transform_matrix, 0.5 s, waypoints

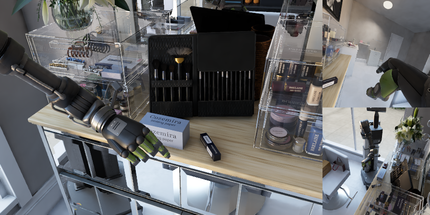R 550 -293 101, 59 -23 -78, 17 -90 39, 34, tips 16 16 113, 17 84 112, 6 50 71, -12 46 64, -26 44 58. Camera 405 -753 522, 28 80 -54, 93 -36 -6
matrix: 0.792 0.167 0.587 0.550 0.361 -0.904 -0.229 -0.293 0.492 0.393 -0.777 0.101; gripper: 0.034; thumb: 0.016 0.016 0.113; index: 0.017 0.084 0.112; middle: 0.006 0.050 0.071; ring: -0.012 0.046 0.064; little: -0.026 0.044 0.058

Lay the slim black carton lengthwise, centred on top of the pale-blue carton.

matrix: 0.552 0.699 0.454 0.625 0.801 -0.596 -0.058 -0.294 0.230 0.396 -0.889 0.076; index: 0.016 0.084 0.112
